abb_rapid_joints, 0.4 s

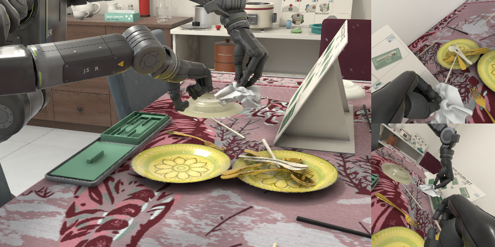R joints 35 75 -33 114 103 -41 -32, 459 -255 888, 21 27 -94, 57 74 34, 8, tips 18 31 107, 18 64 108, 6 43 74, -10 40 66, -21 39 60. L joints 101 10 -102 67 98 -48 24, 585 -78 892, -20 -12 -97, -79 60 9, 0, tips 15 -41 125, 24 -50 126, 3 -46 125, -10 -43 56, -22 -42 51. Torso joints 228. Base. Camera 479 -1302 1197, -3 95 -32, 100 3 -1
T_ROB_R: MoveAbsJ [35.1,74.7,-33.0,114.5,102.8,-40.5,-32.0], vmax, fine, tool0;
T_ROB_R: g_MoveTo 7.8;
T_ROB_R: Set_thumb [17.6,30.7,106.7];
T_ROB_R: Set_index [17.6,63.8,107.7];
T_ROB_R: Set_middle [6.4,43.3,74.0];
T_ROB_R: Set_ring [-9.9,40.4,66.0];
T_ROB_R: Set_little [-21.2,39.0,59.6];
T_ROB_L: MoveAbsJ [100.8,10.2,-101.5,67.5,98.2,-47.8,24.0], vmax, fine, tool0;
T_ROB_L: g_MoveTo 0.0;
T_ROB_L: Set_thumb [14.7,-41.0,125.0];
T_ROB_L: Set_index [24.4,-50.0,125.7];
T_ROB_L: Set_middle [3.0,-46.2,125.1];
T_ROB_L: Set_ring [-10.4,-42.6,56.1];
T_ROB_L: Set_little [-21.9,-42.0,50.9];
Set_torso [227.6];
Set_base [0.0,0.0,0.0];

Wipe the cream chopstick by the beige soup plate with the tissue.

T_ROB_R: MoveAbsJ [35.1,74.7,-33.0,114.5,102.9,-40.5,-32.1], vmax, fine, tool0;
T_ROB_R: g_MoveTo 7.6;
T_ROB_R: Set_thumb [17.4,30.9,107.1];
T_ROB_R: Set_index [17.7,63.4,107.7];
T_ROB_R: Set_middle [6.2,43.4,73.9];
T_ROB_R: Set_ring [-10.0,39.8,65.7];
T_ROB_R: Set_little [-21.3,39.4,59.2];
T_ROB_L: MoveAbsJ [103.9,26.9,-102.1,81.6,97.8,-44.5,30.2], vmax, fine, tool0;
T_ROB_L: Set_thumb [17.2,-60.3,117.5];
T_ROB_L: Set_index [21.2,-41.2,122.2];
T_ROB_L: Set_middle [4.8,-39.2,121.0];
T_ROB_L: Set_ring [-10.1,-42.2,56.2];
T_ROB_L: Set_little [-21.4,-41.7,50.4];
Set_base [0.0,-0.1,0.0];
